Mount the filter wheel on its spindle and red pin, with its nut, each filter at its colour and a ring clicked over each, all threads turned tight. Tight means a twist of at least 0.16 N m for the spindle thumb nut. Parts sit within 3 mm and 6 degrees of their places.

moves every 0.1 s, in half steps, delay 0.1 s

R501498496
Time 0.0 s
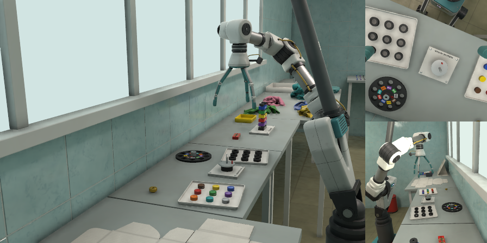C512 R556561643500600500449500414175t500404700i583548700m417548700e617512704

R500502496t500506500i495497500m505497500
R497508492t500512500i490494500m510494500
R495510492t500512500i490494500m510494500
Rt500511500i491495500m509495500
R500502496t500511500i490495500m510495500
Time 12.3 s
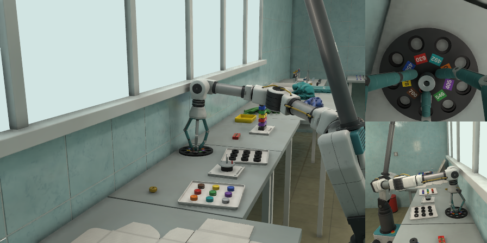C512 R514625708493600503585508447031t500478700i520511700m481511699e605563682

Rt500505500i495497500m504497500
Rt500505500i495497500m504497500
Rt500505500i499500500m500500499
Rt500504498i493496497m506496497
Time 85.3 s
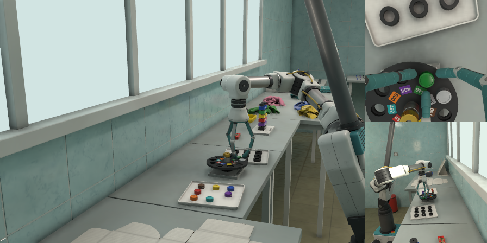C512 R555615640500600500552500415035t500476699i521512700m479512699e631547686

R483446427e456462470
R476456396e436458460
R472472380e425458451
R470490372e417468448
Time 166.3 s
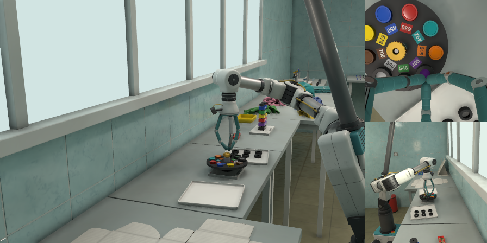C512 R547608647500600500492500600002t500492696i506503696m494503695e623558688

R533510609500526500500t500483503i517510504m484509504
R534524612500532500500
R534536612500536500500t500496500
R531544602503532499500m498501500
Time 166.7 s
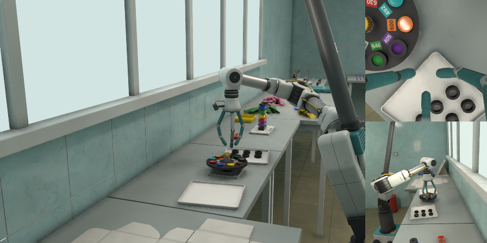C512 R552609665500600500505500600040t500473700i523513700m478513700e633560691

R526548587503526499500
R518546563503516499500
R511540537
R505528515
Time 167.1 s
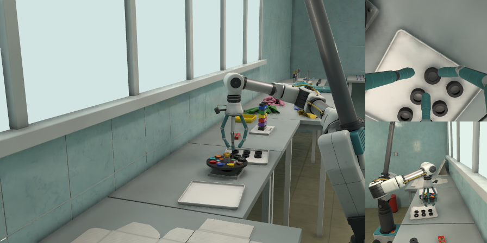C512 R556617681500600500521500598043t500472699i524514700m476514700e642566694

hold
R501504498
hold
hold
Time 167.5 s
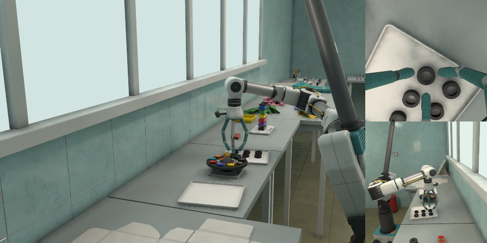C512 R557621683500600500522500598043t500472699i524514700m476514700e643567694

R500508496
R500518496e502504501
R499524497
R501520498t500502500i497498500m503499500
R501514498t500505500i495497500m505498500
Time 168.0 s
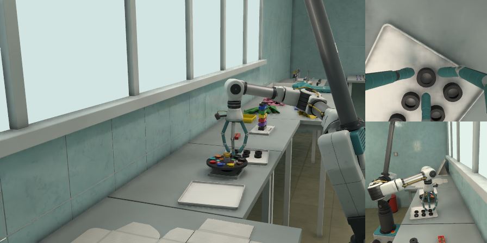C512 R557624683500600500522500598043t500472699i524514700m476514700e644568694

R501510498m505497500
Rt500504500i495497500m504497500
R501500496t500504500i495497500m504497500
Rt500504500i495497500m504497500
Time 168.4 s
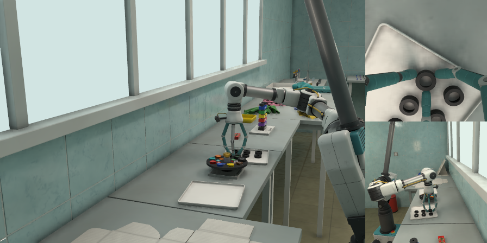C512 R557626683500600500522500598032t500477699i519511700m481511700e644568694

R501500496t500502499i496497498m504498498
Rt500508497i488493495m512493495
Rt500515495i480489492m519489492
Rt500517495i479488492m520488492
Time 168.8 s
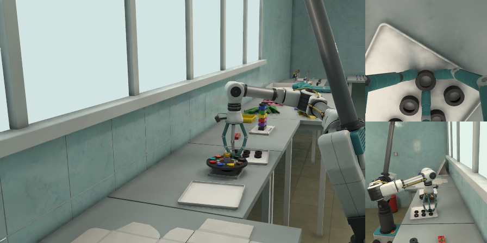C512 R557626683500600500522499598029t500478699i517510699m483510699e644568694

R500496496t500516495m520489493
R495484490
R490468477500496500500i480487492
R475448449500480500500
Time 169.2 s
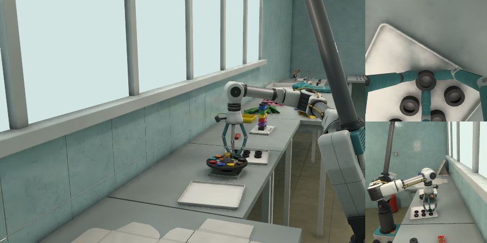C512 R557626683500600500522500598027t500480698i517510699m483510699e644568694

R461436423500456500500
R449432401500428500500
R444434390500404500500e419466477
R441442387500390500500e410470471
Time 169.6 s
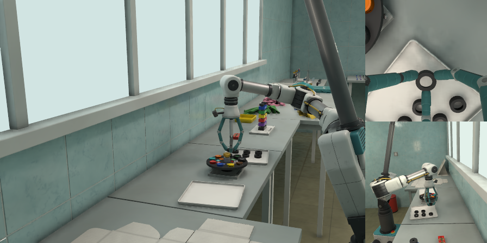C512 R551617672500600500501500600027t500480698i517510699m483510699e635564692

R440450384500388500500e412472468
R442468389500406500500e412482466
R449486399500428500500
R464504426500456500500
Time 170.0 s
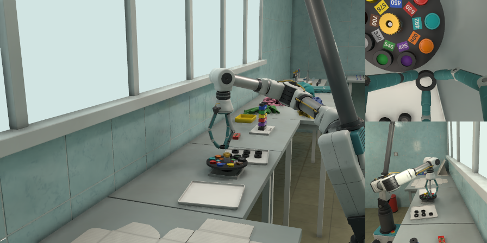C512 R540608653500600501441500581027t500480698i517510699m483510699e619558687

R481518456
R492518482
hold
hold
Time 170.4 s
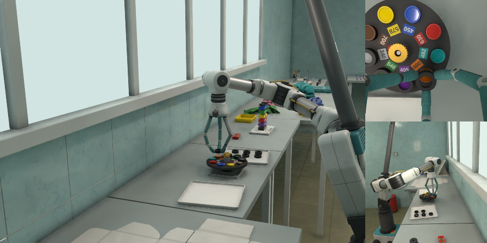C512 R536610644500600501427500568027t500480698i517510699m483510699e612559684

hold
hold
R501506498
R501512498
R503518499
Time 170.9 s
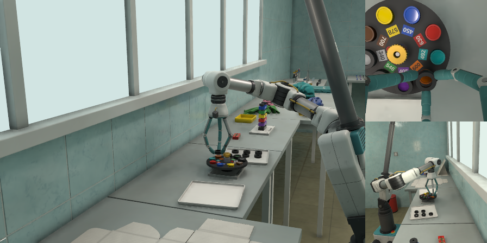C512 R535611644500600500427500568027t500480698i517510699m483510699e612559684

R503516499
R501514498i480486492
R501510498
R501508498
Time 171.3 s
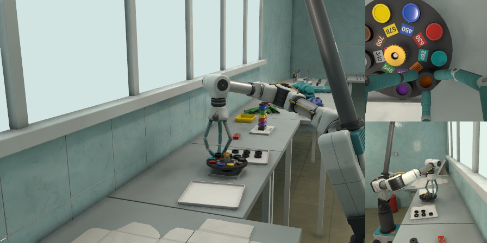C512 R536614644500600500427500568027t500480698i517510699m483510699e612561684

R501504498
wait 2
R501500498t500507498i490493497m510494497
Rt500501500i500500501m500500501
Rt500499500i501500500m499500500
Rt500499500i501501500m499501500
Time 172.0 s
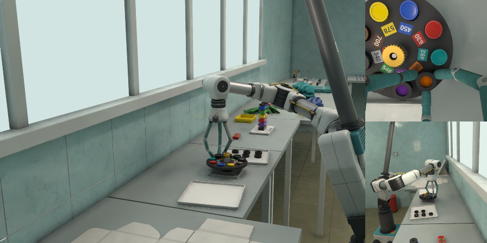C512 R536615644500600500427500568029t500479699i518511700m483510700e612561685

Rt500498499i501501499m499501499
Rt500498500i501501500m498501500
Ri502501500
Rt500500501m499500500
Rt500501500
hold
R501496498
R501494498
R501488496
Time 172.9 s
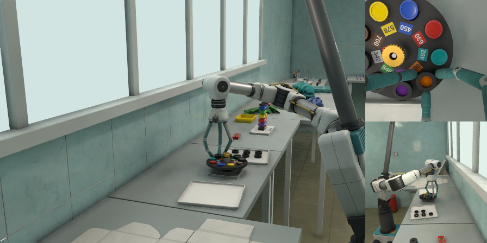C512 R536615644500600500427500568033t500477699i520512699m480511699e612561685

R501478496i501501500m499501500
R501474496t500503501i496498501m503498501
R501478498t500509501i492495501
R501486496t500503501i496498500m504498500
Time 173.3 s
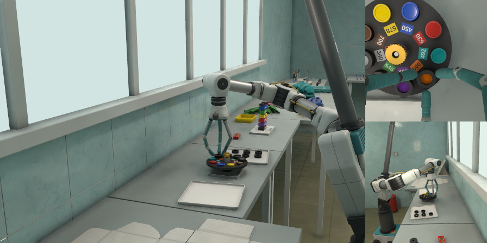C512 R536613644500600500427500568033t500478699i520512699m480511699e612560684

R500494496t500505500i495497500m505497500
Rt500504499i495497498m506497498
Rt500510497i488493496m511493496
Rt500502499i498499499m502499499
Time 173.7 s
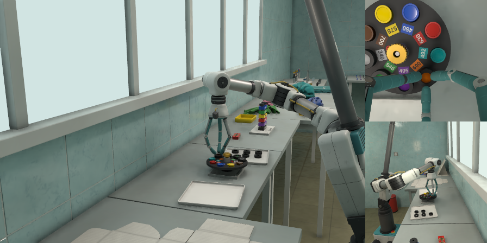C512 R536611644500600500427500568015t500486699i511507699m488507699e612560684

Rt500497501i503502502m498501502
hold
Rt500498501i503502501
hold
R500500496
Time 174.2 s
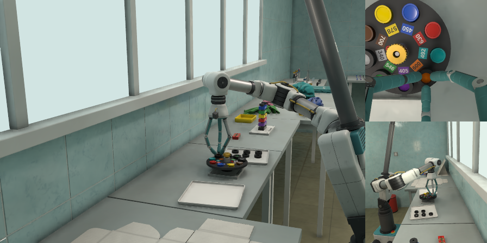C512 R536611644500600500427500568016t500485699i512507700m488507700e612560684

R500506496
R500512496
R501518496t500496500i503502500m496502500
R501522496i504502500
R501528498t500496500i504502500m495503500
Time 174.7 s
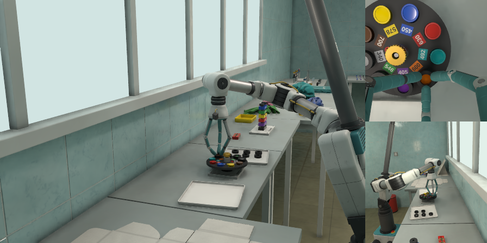C512 R535612644500600501427499568017t500485699i513508699m487507699e612560684

R501532498m495503502
R500532500t500495502m494503503
Rt500495502i499499500m495502503
Rt500502500i491495497m503497500
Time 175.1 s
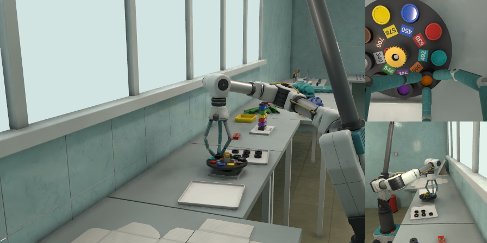C512 R535613643499600501427499568020t500486697i516510699m487509696e612561684

Rt500508498i483490494m511493498
Rt500506499i487493496m508494499
Rt500504500i492495498m505496500
R499512502t500504500i491494497m500499500
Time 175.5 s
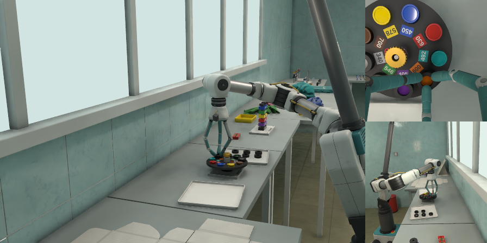C512 R536614643500600500427499568015t500487697i513508698m490507695e611561684

R500486500t500505500i490492497m501499500e503488499
R505468504t500506499i489492496m503498499
R512458509
R530458522502502501500t500503499i495496498m500501500
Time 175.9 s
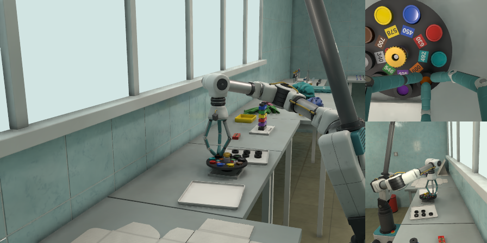C512 R535613643500600500427500568006t500488697i508506697m495503695e612560684

R549472545500508500500t500492502i507504502m492505502
R567490569500518500500t500483503i516509504m484510504
R579500583500532500500t500482503i518511504m483510504
R584510587500542500500e605520534
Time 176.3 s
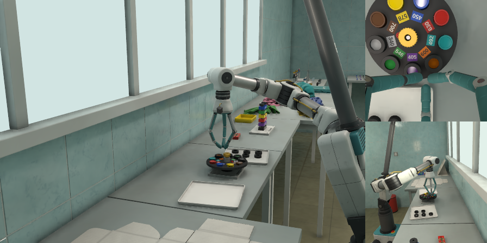C512 R542607650500600500430500571017t500483698i512507697m487507697e620559687

R584518587500546500500e607520529
R582526586500546500500
R581534583500546500500
R573540576501540498500
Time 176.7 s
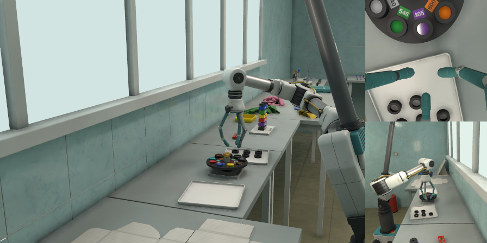C512 R557610666499600500450500587043t500472699i524514699m476513699e638562693

R564544566501532498500
R548542549501520498500
R530536529
R515526512
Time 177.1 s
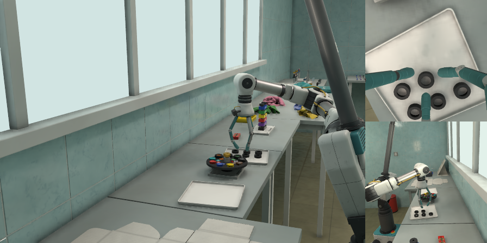C512 R567617677500600500468500595043t500472699i524514699m476513699e653568694

hold
hold
hold
hold
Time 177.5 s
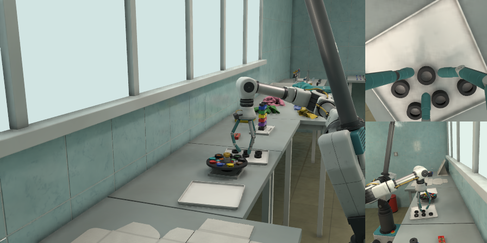C512 R570621680500600500470500595043t500472699i524514699m476513699e655570695

R499508497
R499518497
R499524497
R499520497t500503500i498499500m502499500
R501514498t500505500i496498500m504498500
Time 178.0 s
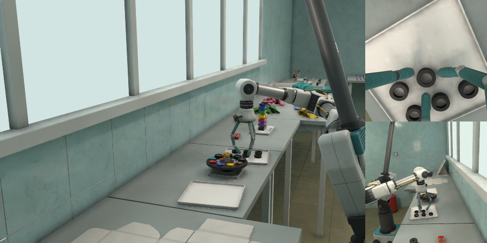C512 R570624680500600500470500595043t500472699i524514699m476513699e655571695

R501508498t500505500m504498500
R501504498t500505500i496498500m504498500
Rt500505500i496498500m504498500
Rt500505500i497498500m504498500
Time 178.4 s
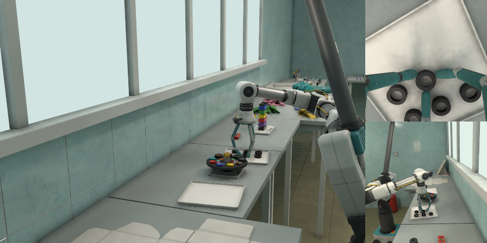C512 R570626680500600500470500595034t500477699i520512699m480511699e656571695

Rt500501500i499499500m501499500
Rt500506498i491494497m509495497
Rt500513496i483490494m517490494
Rt500516494i479488492m521488492
R500496496
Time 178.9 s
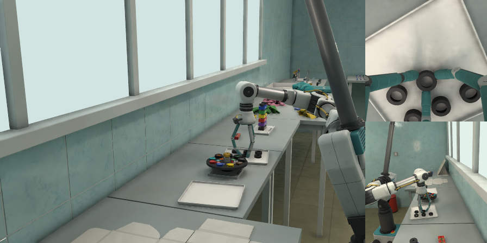C512 R570626680500600500470500595028t500481699i518511699m482510699e656572695

R495488490
R488476482m521488492
R468460462500506500500e462478498
R450450442500514500500
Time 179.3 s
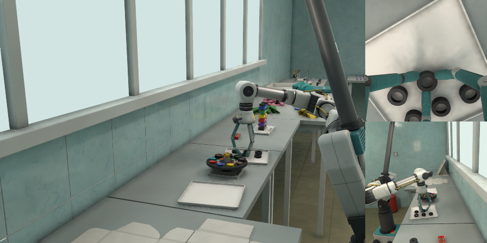C512 R569625679500600500470500595027t500482698i518511699m482510699e654571695

R433448424500528500500
R426448415500540500500
R421452411500552500500
R422454409500556500500e401462474
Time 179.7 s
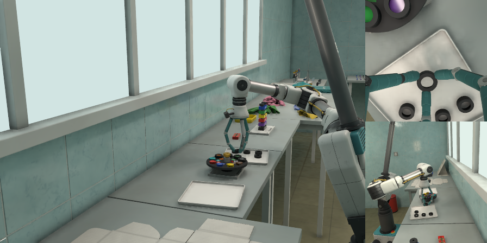C512 R559617668500600500483500599027t500482698i518511699m483510699e641565693

R420458409502558501500e403460469
R422462409502558501500e405462463
R420468409501556503500e405468458
R420476409499552502500t500513496i479488491e406474455
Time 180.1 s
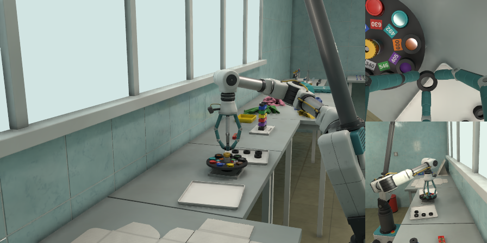C512 R545610653500600501517499599027t500482698i518511699m483510699e623558688

R426490415499542502500e416482457
R436502428499528502500
R457514451499514502500
R477518470499506502500i480489492m522489491
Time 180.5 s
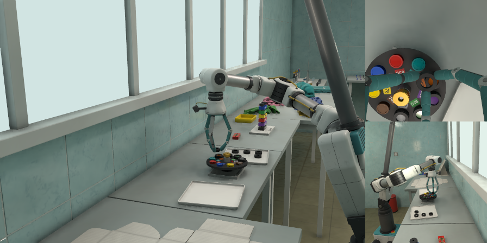C512 R533607640500600500541499591027t500482698i517511699m482510699e608553680

R492516488
hold
hold
hold
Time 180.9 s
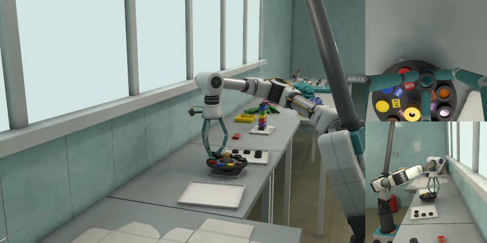C512 R528610635500600500545500589027t500482698i517511699m482510699e605554679

R501504498
R502512501
R502518501
R502518501
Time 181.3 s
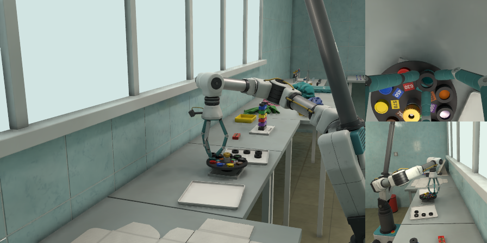C512 R528612636500600500545500589027t500482698i517511699m482510699e605555679

R501514498
R501510498
R501506498
R501504498
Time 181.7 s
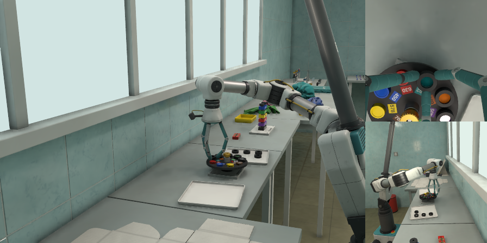C512 R528614636500600500545500589027t500482698i517511699m482510699e605556680

hold
hold
Ri479489492m522490491
hold
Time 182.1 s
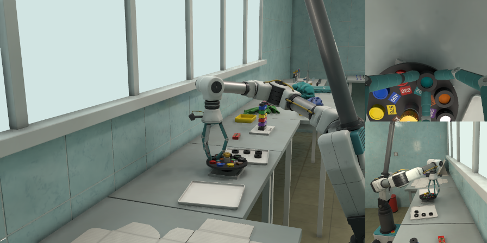C512 R529615636500600500545500589027t500482698i517511699m482510699e605557680

hold
Rt500506499i489495497m511495497
Rt500499500i500500501m500500501
Ri501500500m499500500
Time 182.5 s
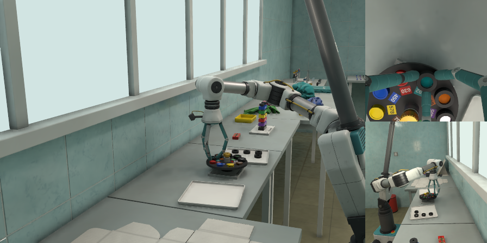C512 R528615636500600500545500589028t500481699i517511699m482511699e605557680

Rt500499500i501501500m499501500
Rt500499499i501501499m499501499
Rt500498500i502501500m499501500
hold
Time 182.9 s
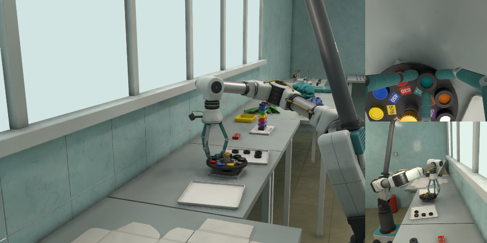C512 R528615636500600500545500589032t500479698i519512699m480512699e605557680

Rt500498500i501500500m499500500
Rt500498500i501500500m499500500
Rt500498501
R501496496t500498501m499501500
R501494496
R501488498i501500500
R503480499
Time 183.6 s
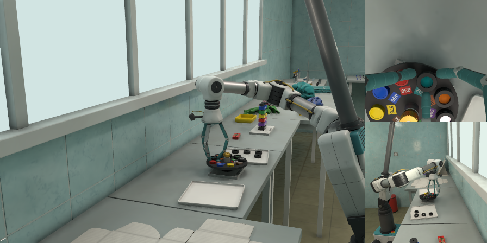C512 R529615636500600500545500589037t500475699i521513699m479512699e605557680

R503478499t500505500i496497500m504497500
R503480499t500511500i491495500m509494500
R501486498t500503499i496498499m504498499
Rt500508498i490494497m511494497
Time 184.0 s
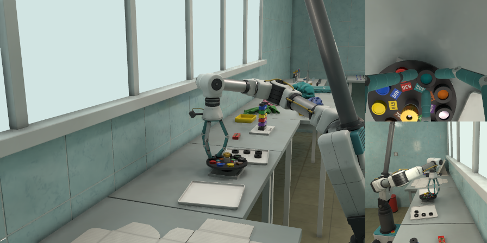C512 R529612636500600500545500589032t500478699i520511699m480511699e605556679

Rt500503500i498499500m502499500
Rt500503500i497498500m503498500
Rt500508498i491495497m509495497
Rt500500501i500500501m500500501
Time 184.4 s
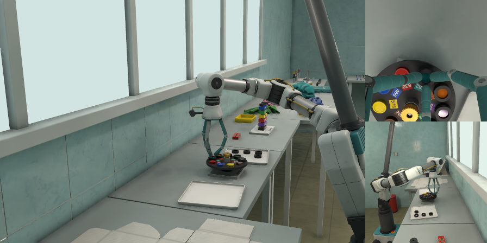C512 R529611636500600500545500589015t500486699i512507698m488507698e605555679

Rt500505499i495497499m506497499
Rt500495502i506503503m494503503
R501500496
R500502496
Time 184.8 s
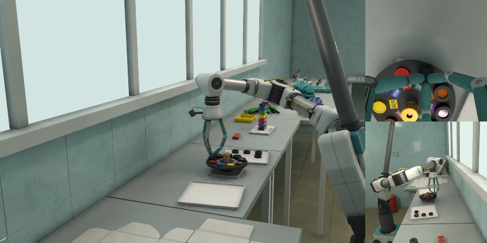C512 R529611636500600500545500589005t500490698i508504698m493504698e605555679

R500508496
R500514496
R501518496t500496500i504502500m496503500
R501524496i504503500m495503500
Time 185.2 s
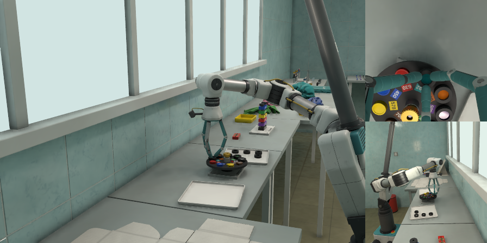C512 R529612636500600500545500589015t500486699i512507699m488507699e605556679

R501530498i504503501m494503501
R501532498501500498500i505503502m493503502
R500532500m493503504
R500532500i506503504m492503505
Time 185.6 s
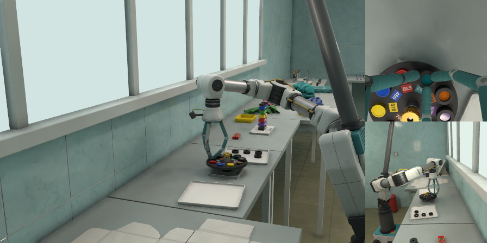C512 R529613636499600500545500589019t500482699i513508697m488508696e605556680

Rt500503499i501501502m497501503
Rt500508498i495497500m503497501
Rt500509497i492496499m506496500
Rt500505498i496498500m502498501
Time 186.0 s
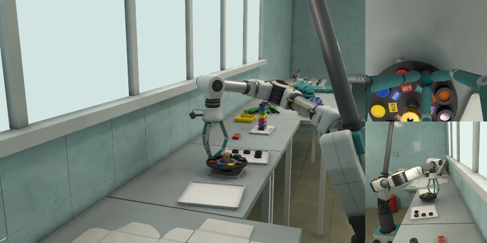C512 R529613636499600501545500589018t500484699i514507696m489507696e605557679

R501516498t500505498i494497500m504497500
R501490498t500505499i493496500m503498500
R506470500t500505499i492495500m503498500
R517460507t500507498i492495499m504498499
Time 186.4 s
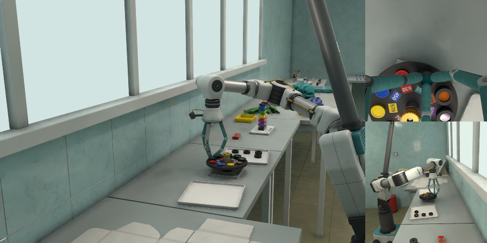C512 R529613636499600501545500590011t500487697i512507696m493504696e605557679

R539458522t500502500i498499500m501499500e539482515
R567472543500498500500t500492502i507504502m493504502
R589486565500496500500t500483503i515509503m484509503
R602498574500492500500t500482503i517510504m483510504
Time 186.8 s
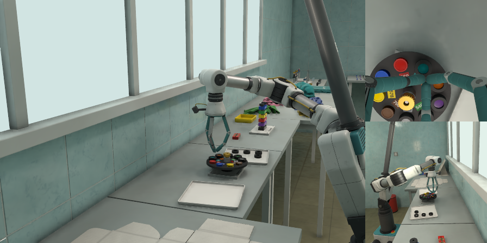C512 R534608639500600501545500590005t500490697i507504696m493504696e610554681

R605504577500490500500i512507502
R606512576501488498500i505503501m495503501
R606516576501486498500t500499500
R604520575501486498500e618534527
